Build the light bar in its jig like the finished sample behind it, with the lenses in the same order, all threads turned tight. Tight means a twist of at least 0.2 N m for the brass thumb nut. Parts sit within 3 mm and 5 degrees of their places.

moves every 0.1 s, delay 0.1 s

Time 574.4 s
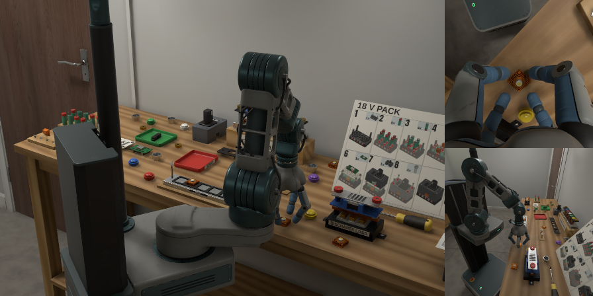C523 R543707615500600499555501584048t500466657i535500657m500534657r465500657e523589569

R500507500t500501500i499500500m500498500r501500500
R500503500t500503499i495500499m500495499r505500499
Rt500497501i502500501m500503501r498500501
Rt500498501i502500501m500503501
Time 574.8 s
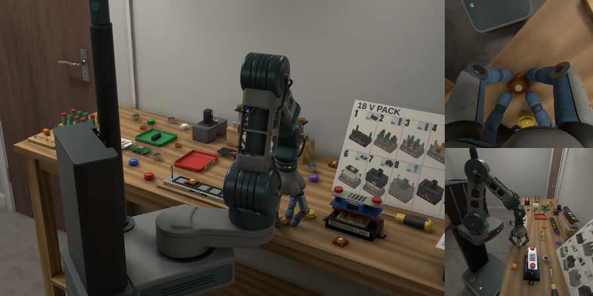C523 R543710615500600499556501583041t500470656i530500656m500529656r469500656e524590571

Rt500502501i498500501m500498501r502500501
hold
Rt500505500
Rt500505500i496500500m500495500r504500500
R500501500t500505500i496500500m500495500r504500500
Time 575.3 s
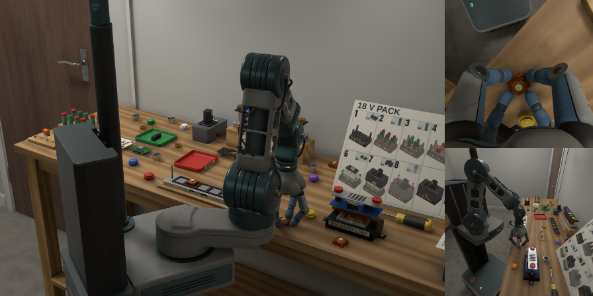C523 R543709615500600500556500583038t500472657i529500657m500529657r471500657e524590571

Rt500505500i496500500r504500500
Rt500505500i496500500m500495500r504500500
Rt500501500i496500500m500499500r504500500
Rt500499500i501500500r504500500
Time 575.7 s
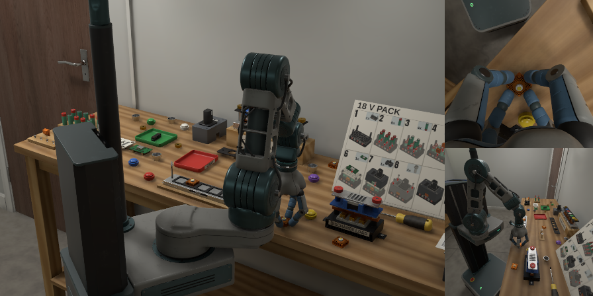C523 R543709615500600500556500583029t500477658i525500657m500525658r475500657e524590571

R500501500500500500500t500503499i497500499m500496499r503500499
Rt500507498i493500497m500491497r507500497
Rt500510496i487500495m500487495r511500495
Rm500487494r511500495
Rm500487494r511500495
Ri489500495
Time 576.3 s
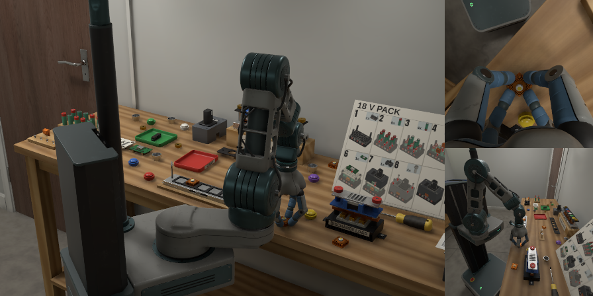C523 R544709615500600500556500583027t500478657i523500657m500524657r477500657e524590571

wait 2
R500494500
R499486500
R496476500
R491470501
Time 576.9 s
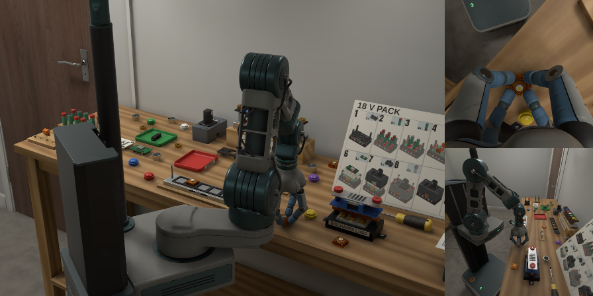C523 R543705615500600500556500583027t500478657i523500657m500524657r477500657e522589566

R481466504
R471466506
R462472509
R458480513
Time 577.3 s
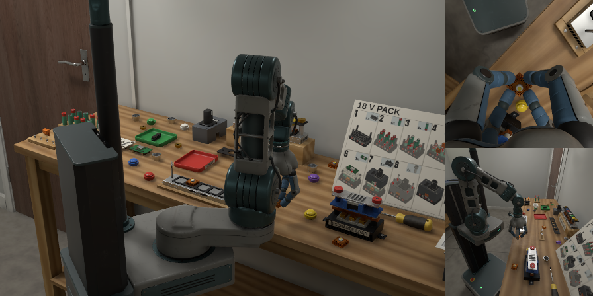C523 R536693616500600500556500583027t500478657i523500657m500524657r477500657e518588558

R456488518
R456493523
R458497527
R461500530
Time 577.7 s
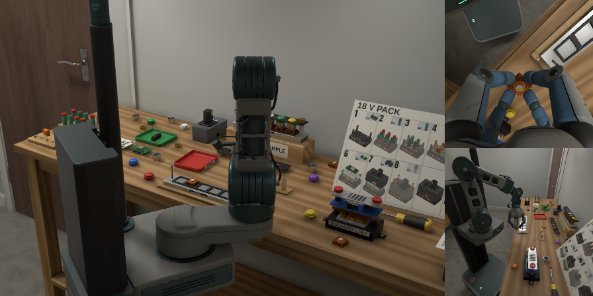C523 R515686625501600500556500583027t500478657i523500657m500524657r477500657e517588563

R464504534500501501500
R467507537
R472512539
R477516539501500500500
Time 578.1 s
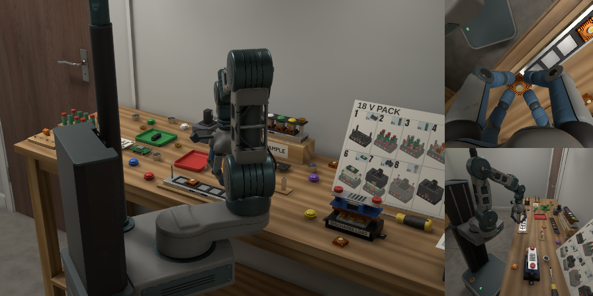C523 R502688638500600499557501582027t500478657i523500657m500524657r477500657e515588576

R484521531
R490524522
R495521512
R499515505
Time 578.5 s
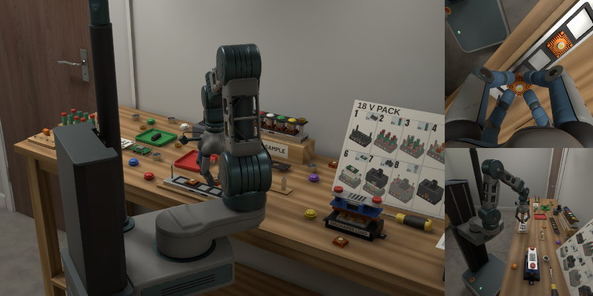C523 R494698652500600499557501582027t500478657i523500657m500524657r477500657e508591596

R500507501
R501502499
hold
hold
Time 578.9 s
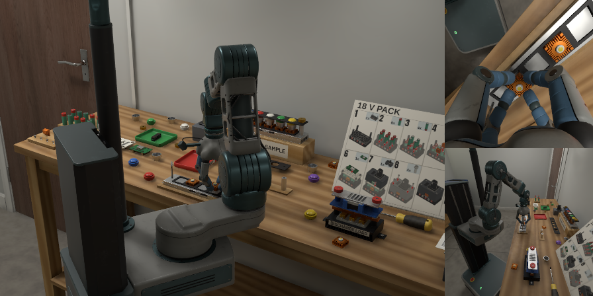C523 R494700652500600500557500582027t500478657i523500657m500524657r477500657e508591597

R500502499
R500503499
R500504500500499500500
R500503500
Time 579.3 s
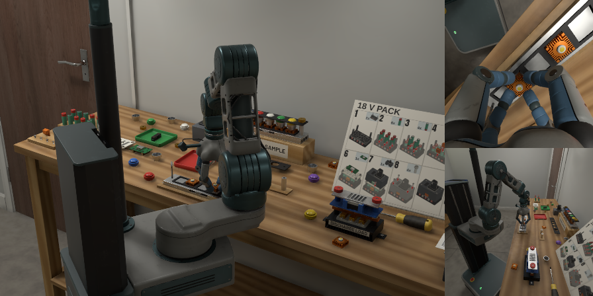C523 R494701652500600500557500582027t500478657i523500657m500524657r477500657e508591597

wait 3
R501500500
hold
R500501500500501500500
R500502500
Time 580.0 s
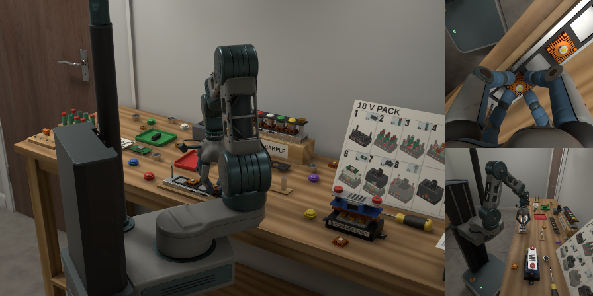C523 R494702652500600500556500583027t500478657i523500657m500524657r477500657e508592598

hold
R500501500e502503498
Rt500504499i494500498m500494498r506500498
R500500500t500499500i501500500m500501500r500500501
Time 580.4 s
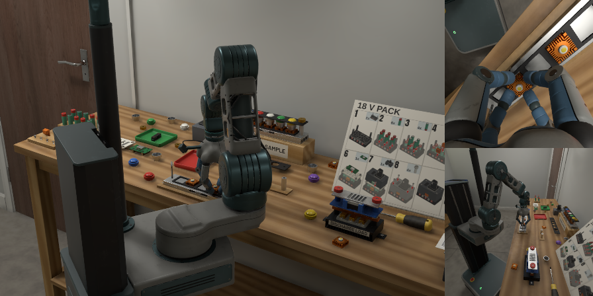C523 R494702652500600500557500582027t500478657i523500657m500524657r477500657e508592598

R500500500t500498500i502500500m500502500r498500500
Rt500496500i504500500m500504500r496500500
Rt500494500i505500500m500505500r494500500
Ri506500500r493500500
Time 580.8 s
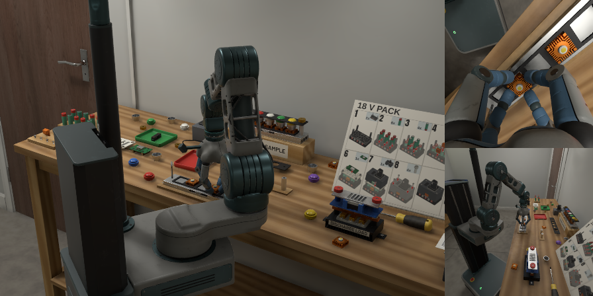C523 R494702652500600500557500582033t500475658i526500657m500527658r475500657e508592598

Ri506500500m500502500r495500500
Ri501500500r499500500
R500494500
R500487500t500497500i501500500m500502500r498500500
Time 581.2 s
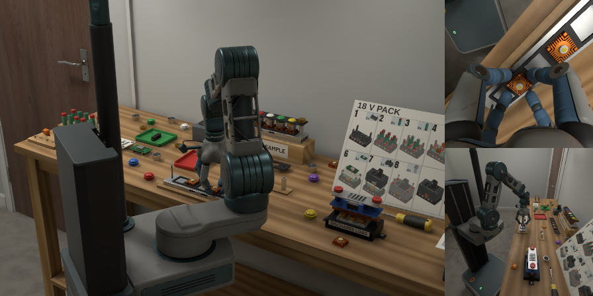C523 R494702652500600500557500582040t500470658i531500657m500530658r470500657e509592597

R502483503500496500500t500490500i509500500m500510500r490500500
R505483508500491500500
R510485516500487500500
R514488523500484500500
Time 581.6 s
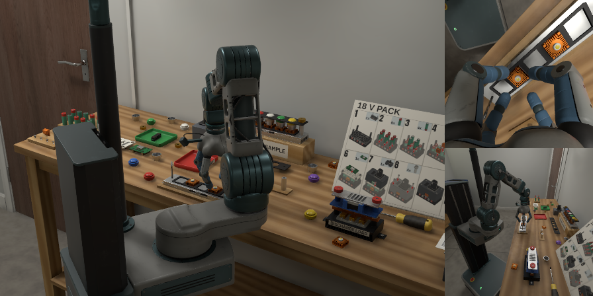C523 R495696654500600500551500586054t500463658i536500657m500536658r463500657e509591595

R517492527500482500500
R518495528500481500500
R518497528500481499500
R517499529500482499500
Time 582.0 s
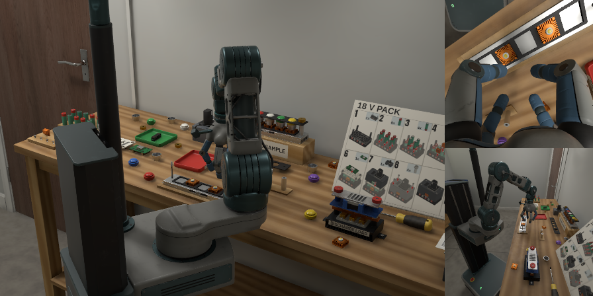C523 R502692664499600500528500596060t500461658i539500657m500540658r460500657e511593601

R517500529500482500500
R518500528500482500500
R518501528501482500500
R518502528501482500500
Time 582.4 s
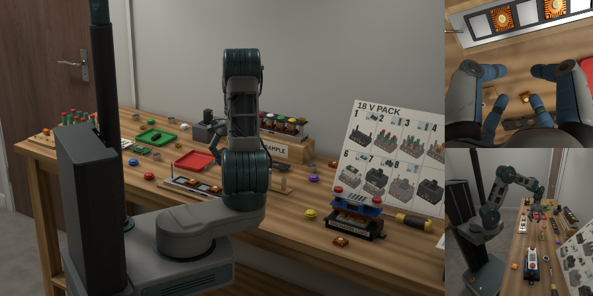C523 R510692678500600499497501600060t500461658i540500657m500540658r460500657e513599614

R517504528501482499500
R517506528501482499500
R515508524501483500500
R513510519500486500500
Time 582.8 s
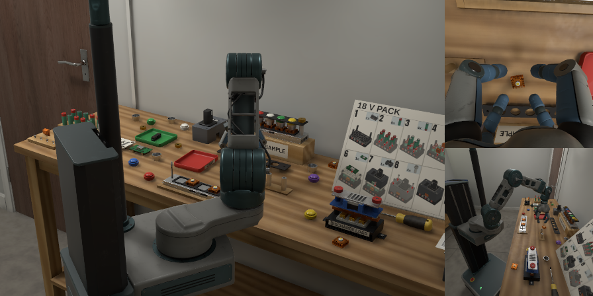C523 R518694690500600500471500596060t500461658i540500657m500540658r460500657e515605624

R508510512500490499500
R503509507501493499500
R501506503501496500500
hold
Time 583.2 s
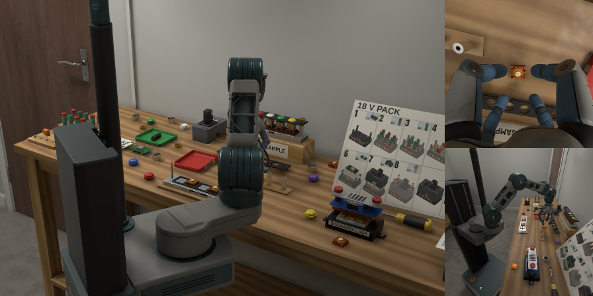C523 R520698695500600500457500590060t500461658i540500657m500540658r460500657e515608628

hold
R500500499
hold
hold
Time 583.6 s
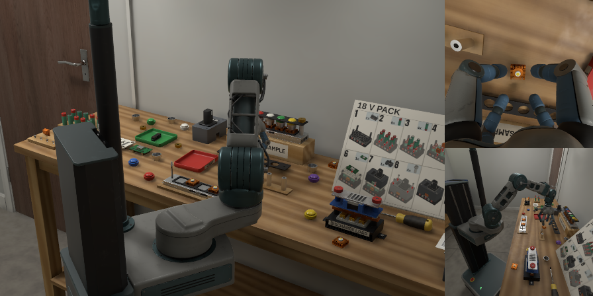C523 R521698695500600500457500590060t500461658i540500657m500540658r460500657e515608628

R500504498
R500508496500501500500t500501500m500499500
R500514497500502500500t500504499i495500499m500494498r505500499
R500518498500503500500t500502500i498500500m500497500r503500500
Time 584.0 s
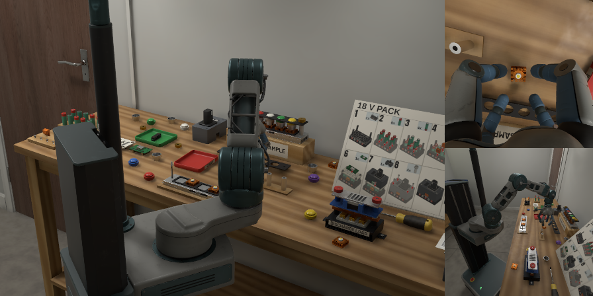C523 R521700694500600500457500590060t500461658i540500657m500540658r460500657e515608627

R500519499t500504499i496500499m500495499r505500499
R501516500500501500500t500499500i500500501m500501500r500500501
R500511500500501500500m500501500
R500507500
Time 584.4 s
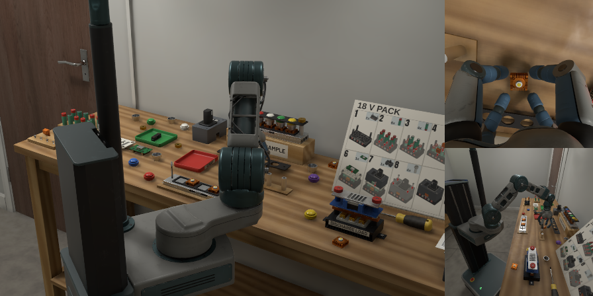C523 R521708694500600499460501592053t500464657i537500657m500536657r464500657e516611630

R500503500
R500501499
Rt500504500i494500499m500496500r506500499
hold
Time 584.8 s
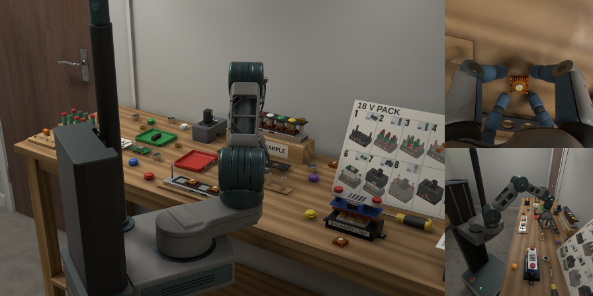C523 R521709694500600500461500592055t500462657i537500658m500537657r463500658e516611630

R500501500t500505500i494500500r506500500
Rt500504500i495500500m500496500r505500500
Rt500504500i496500500m500496500r504500500
Rt500504500i495500500m500496500r505500500
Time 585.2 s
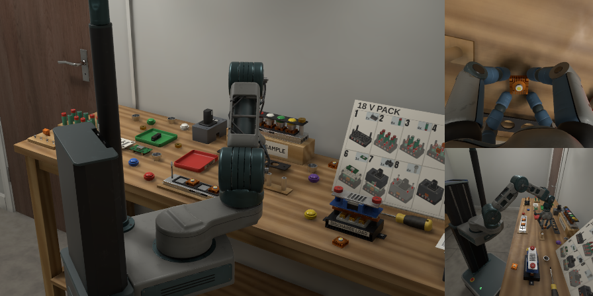C523 R521709694500600500461500592044t500469657i531500658m500532657r469500658e516611630

Rt500505500i501500500m500501500r501500500
Rt500501499i497500499m500498499r503500499
Rt500502499i494500498m500494498r506500498
Ri493500498
Rr506500498
Rt500502499
Ri495500498
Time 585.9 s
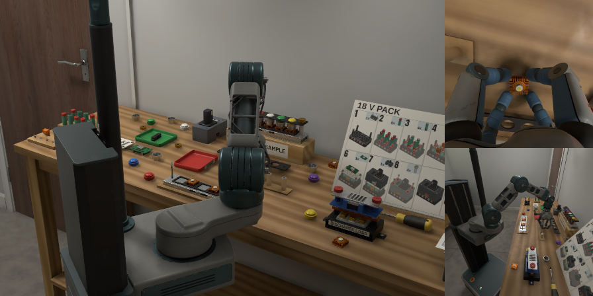C523 R521709694500600500461500592042t500470657i530500657m500531657r469500658e516611630

R500500500
R500494500
R499486499500501500500
R496477498
R490471496500502500500
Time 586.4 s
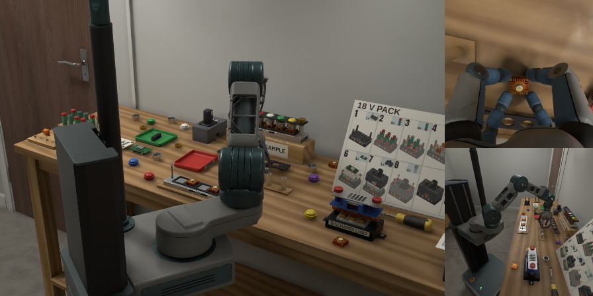C523 R521707694500600500461500592042t500470657i530500657m500531657r469500658e516610629

R479469492500503500500
R469471487500504500500
R462478483500504500500
R458485482500504500500
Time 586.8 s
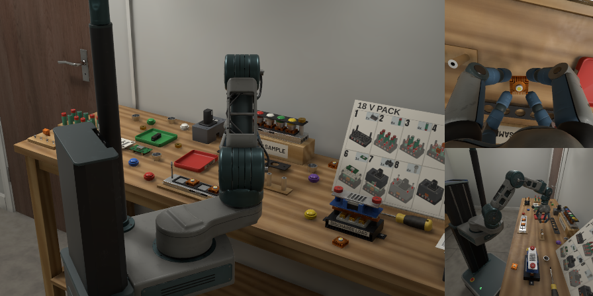C523 R512694690500600500465500594042t500470657i530500657m500531657r469500658e512603623

R455492482499504500500
R454496481499504501500
R455500481499504501500
R456502481500504500500
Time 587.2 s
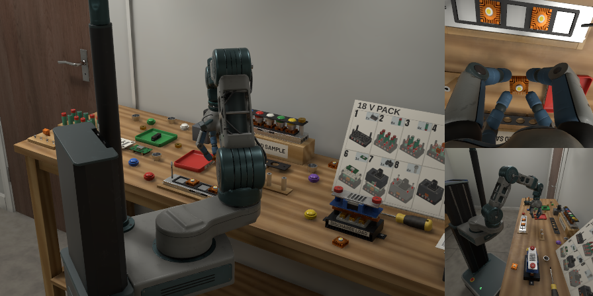C523 R494690682500600500471500596042t500470657i530500657m500531657r469500658e505598616

R455505481500504500500
R456508481500504500500
R464512485500504501500
R473516488499503501500
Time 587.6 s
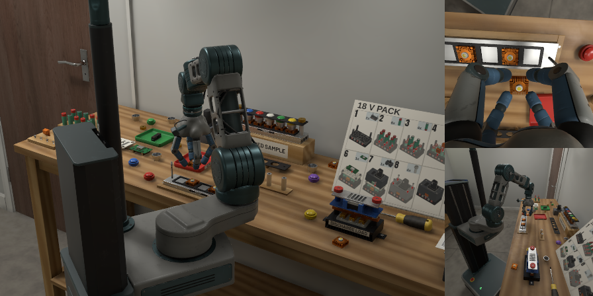C523 R473693673501600501478500597042t500470657i530500657m500531657r469500658e496596613

R484516493
R492513497500501500500
R498507499i495501498m500494498r506501498
Ri495501498r506501498
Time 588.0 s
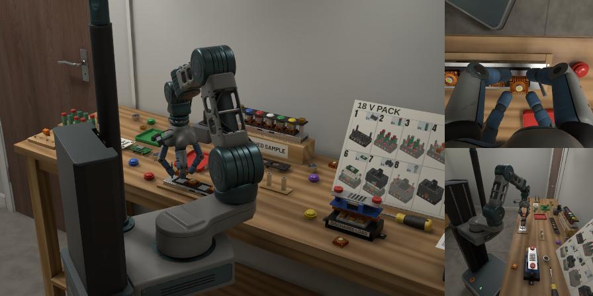C523 R466699671501600500480500598042t500470657i530500657m500531657r469500658e493597615

R500500500i495501498r506501498
Rt500501500i495501498r506501498
Ri495501498r506501498
R500504500i495501498r506501498
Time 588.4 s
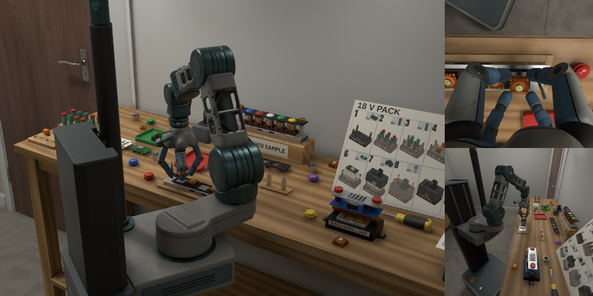C523 R466699671500600500480500598042t500470657i530500657m500531657r469500658e493597615

R500507499i495501499r506501498
R500507499i495501499r506501498
R500504500i495501499r506501498
Ri494501498r506501498
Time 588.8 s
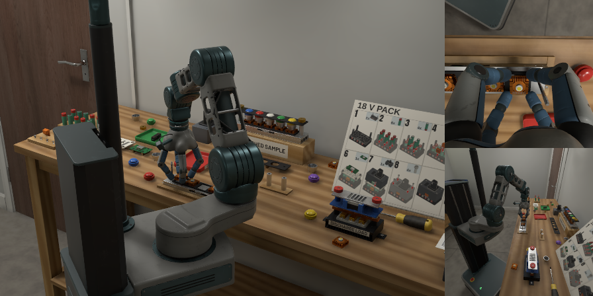C523 R466702671500600500480500598042t500470657i530500657m500531657r470500657e493597616

Ri494501498r506501498
Ri494501498r506501498
Ri495501498r506501498
Ri495501498r506501498
R501500500i495501498r506501498
R501501500i495501498r506501498
R501502500i495501498r506501498
R500502500i495501498r506501498
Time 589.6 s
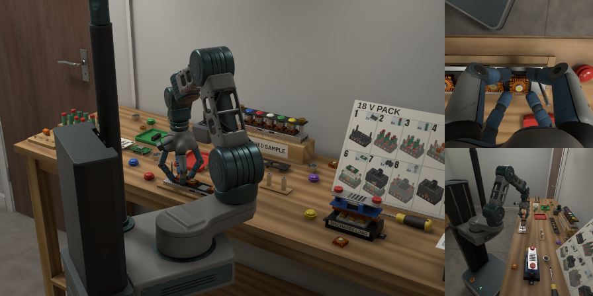C523 R467702671500600500480500598042t500470657i530500657m500531657r470500657e493598616

Ri495501498r506501498
R500501499i496501499m500496499r504501499
Rt500501500i499500500m500498500r501500500
Rt500499500i501500500m500501500r499500500
Rt500496500i503500500m500503500r497500500
Ri503500500m500503500r496500500
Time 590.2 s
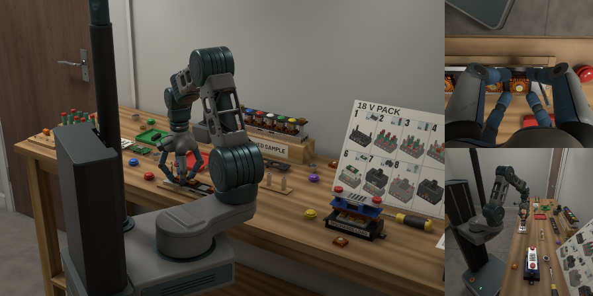C523 R467702671500600500480500598044t500469657i531500657m500532658r469500657e493598616

R500501500
Rt500498500m500501500
Ri501500500
Rr497500501
hold
